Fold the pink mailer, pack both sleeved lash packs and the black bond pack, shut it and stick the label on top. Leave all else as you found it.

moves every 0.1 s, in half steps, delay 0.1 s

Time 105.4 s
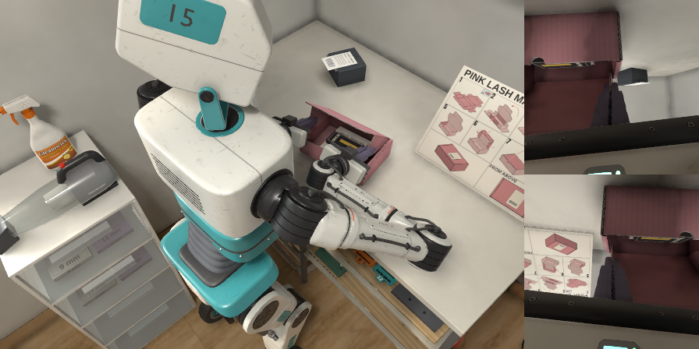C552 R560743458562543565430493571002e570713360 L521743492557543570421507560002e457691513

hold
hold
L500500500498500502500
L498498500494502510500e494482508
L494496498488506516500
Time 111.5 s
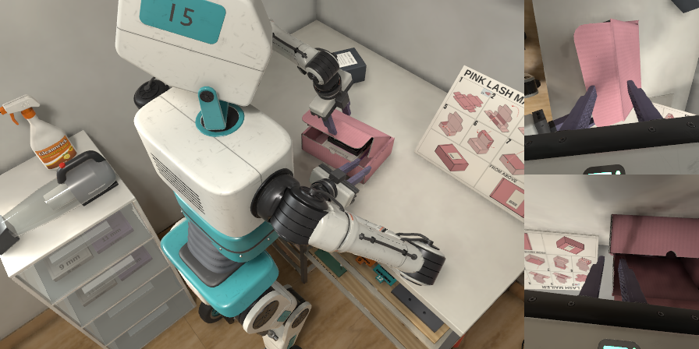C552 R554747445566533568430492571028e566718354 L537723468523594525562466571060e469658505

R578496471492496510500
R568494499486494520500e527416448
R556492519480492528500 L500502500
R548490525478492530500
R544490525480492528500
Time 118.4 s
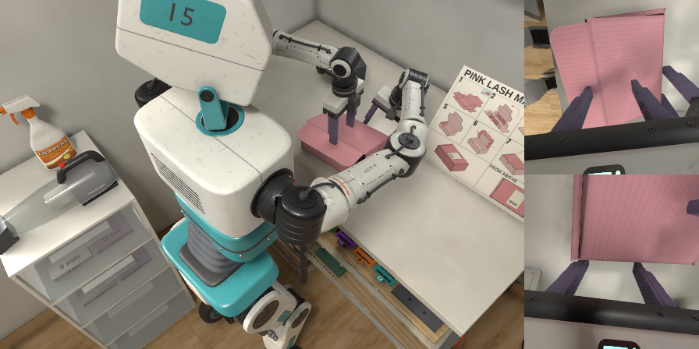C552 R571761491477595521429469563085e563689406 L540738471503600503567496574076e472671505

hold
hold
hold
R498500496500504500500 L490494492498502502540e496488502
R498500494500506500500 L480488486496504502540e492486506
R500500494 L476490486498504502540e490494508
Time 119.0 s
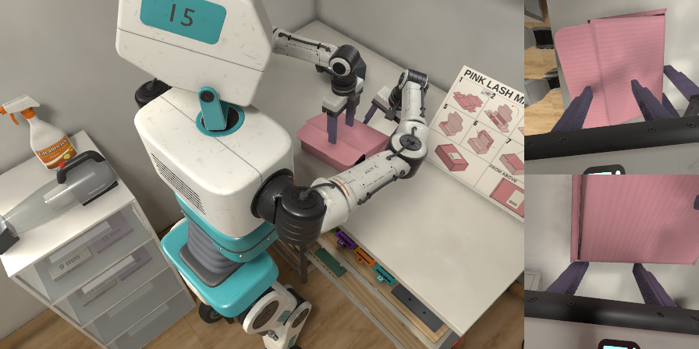C552 R571762490477595521430469564085e563689405 L538737470502600502567498574076e471669505

R498500498 L474498486498502504540
L478506484498500502540
L482514482498500500536
L490526488
L496536496
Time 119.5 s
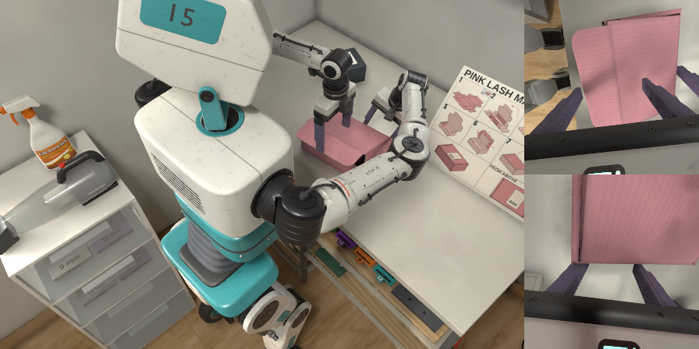C552 R570761490478595521431469565085e564689404 L532738466501600500568500573116e469670507

L500536498
L502532502
L514522516502500498500
L524516530504500496500
L535508535510500492500
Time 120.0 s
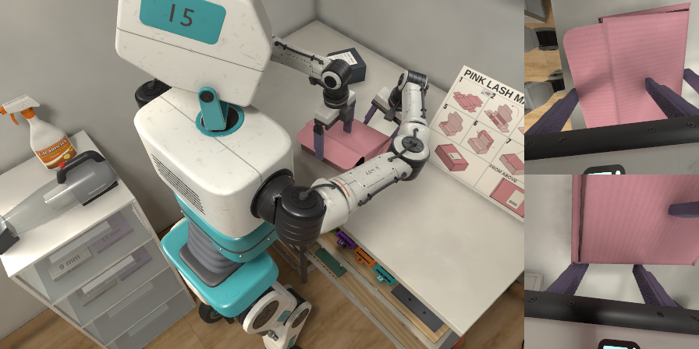C552 R571761490478595521430469565085e564689404 L534746468501600501569499573128e469674507

L543504547514498488500
L549504555512496488500
L545510555508494492460
L533504538510496488460e500492500
L524492526518498482460
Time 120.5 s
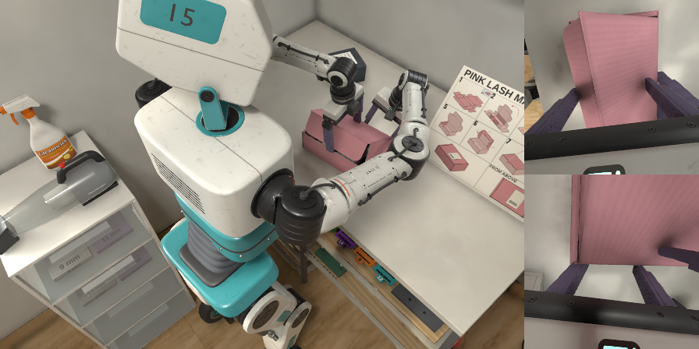C552 R571761490478595522431469565084e564689404 L543747478509599510568486572128e471674506

L518490520524500478500
L516494518524500478462
L516494520520500482500
L518492522516500486500
L512496516
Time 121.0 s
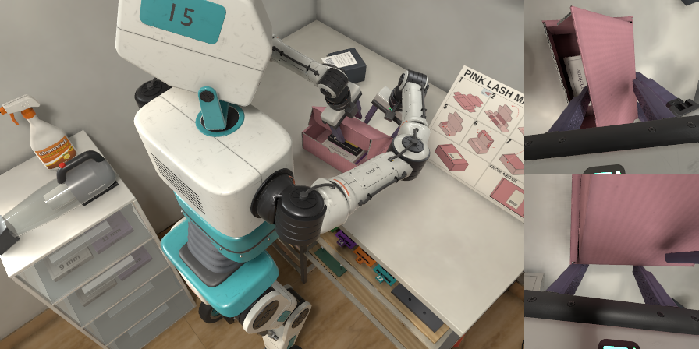C552 R571761490478595522431469565085e564689404 L548745483527592528563461567081e469671507

L502498502
L482494480
L463486459502500498500
L453476451504498496500
L453468449506498496500e502470496
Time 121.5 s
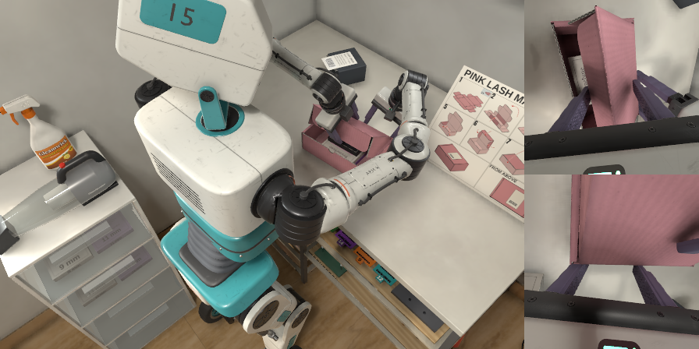C552 R570761490478595521431469565085e564689404 L544742478530590531562457566081e469670507

L455460453504500498500e504470494
L459456455500500502497e502476496
L465458465494500506500e500476496
L476460472492500508500
L490456488488500510500
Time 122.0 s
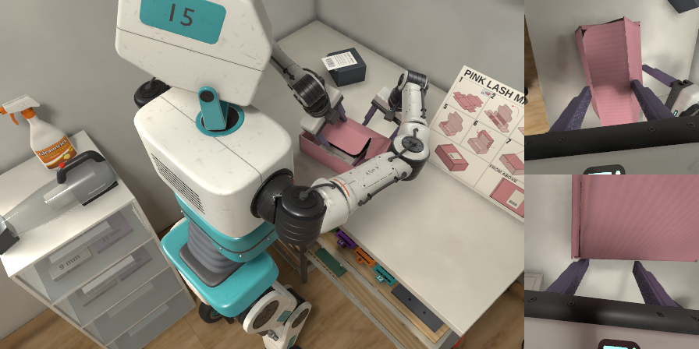C552 R570761490478595521431469565085e564689404 L533731467530590531562457566080e469663506

L500456500488500512500
L502474504492500508500
L502492502
hold
L500500500
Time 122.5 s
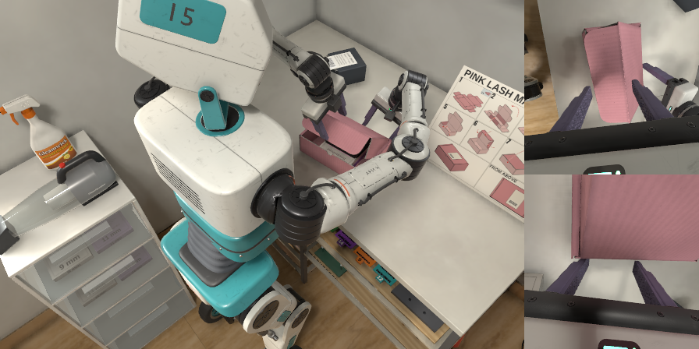C552 R570761490478595521431469565085e564689404 L533724466524594525564466569078e468659507

L500500500500500500503
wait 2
R496500494 L520508516
R490500488 L538518531
R492502490 L532530530496500504500
L518538518492500508500
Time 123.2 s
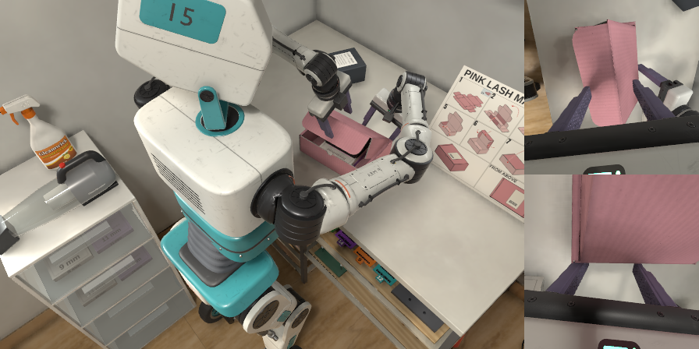C552 R569761488478595521430469565085e566689402 L538727471523594525564466569081e468661507

L514538516490500508500
L514538516490500508500
L514538516492500508500
L514538514494500506500
L508536508
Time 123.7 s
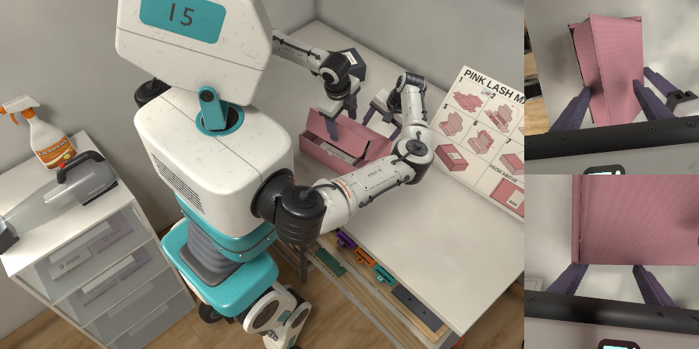C552 R569761488478595521430469565085e566689401 L542737475514598516567479571081e470668507

L504534504
L500532500e500508500
L498528498
L496522496
R500500500 L496520496498500500500
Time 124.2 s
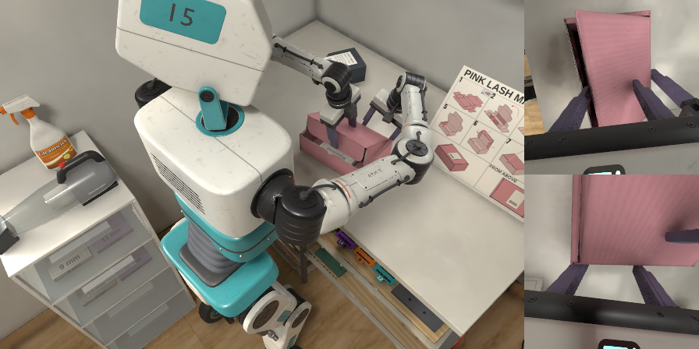C552 R569761488478595521431469565085e566690402 L542745475514598515567479571081e470672506

L494518494492500506497
L490516492486500512500
L492512492
hold
L496504496498500504500
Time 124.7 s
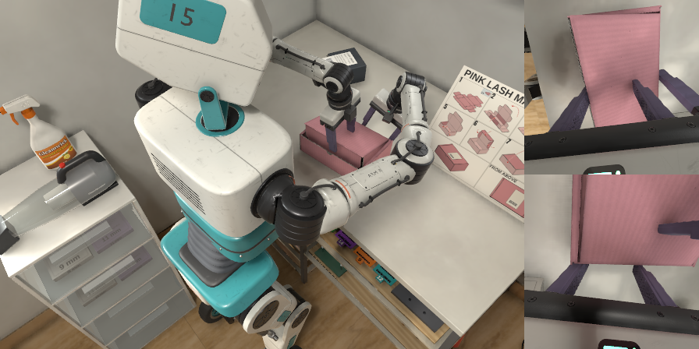C552 R569762488478595521431469565085e566690401 L541748473510599510568486572080e470675506

hold
hold
hold
L490508490494502506500
L482512482490502508500
L482518482490502508500
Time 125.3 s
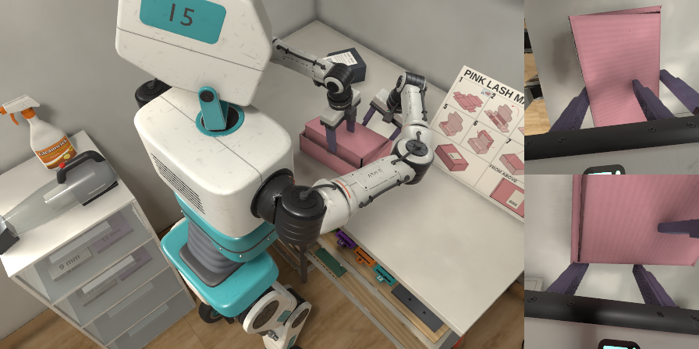C552 R569761488478595521431469565085e566689402 L540748473508599509568488572080e471675506

L486524486490500508500
L490532488492500508500
L490538490492500508500
L490540490
L490540490490500510500
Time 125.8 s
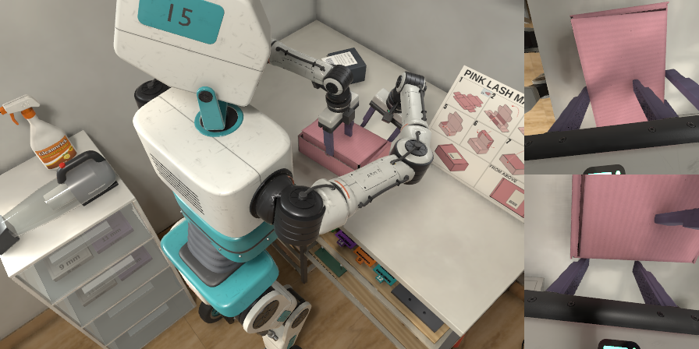C552 R569761488478595521430469565085e566689402 L538750471507600506569491572081e470677506

hold
hold
L494516494494500506500
L496496496498500502500
L488490484
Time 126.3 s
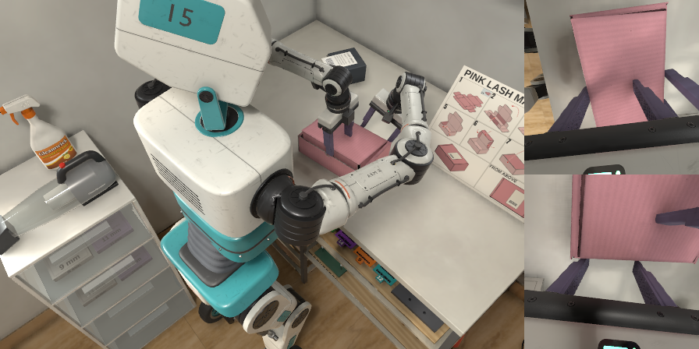C552 R569762488478595521431469565085e566690401 L538750471508599508569489572080e470676506

L476488470492500506500
L478496472492500508500
L486506484494500508500e502500498
L492516492e502504498
L496522496496500502500e500508500
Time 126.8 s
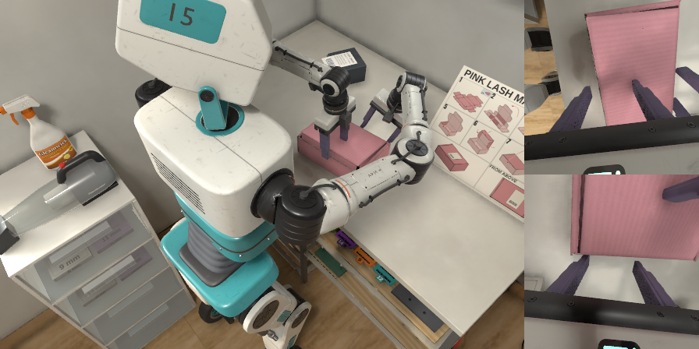C552 R569761488478595521431469565085e566689401 L534749466503600504569495572079e470676506

Re502494500 L498524498
L500518500
L500518500
L500516500
hold
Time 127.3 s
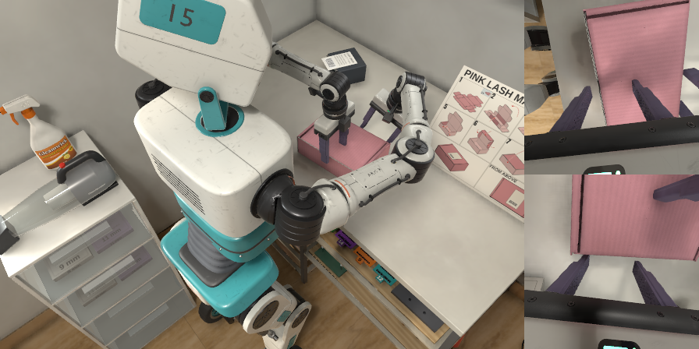C552 R569761488478595521431469565085e566689402 L534753466503600503569496572078e470678506

L498512500
hold
hold
R502492504 L498484502
R506480506 L494454508498502502500
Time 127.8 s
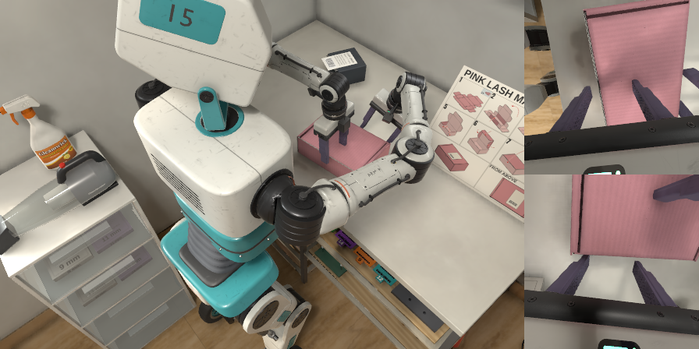C552 R569761488478595521431469565085e566689402 L534753466504600503569495572079e470678506

R506470508 L486432528504506492500
R504466506 L473432548510510484500
R504466506 L463452569514512478500
R506466504 L457474581516514474500
R502464504 L453486585516514474500
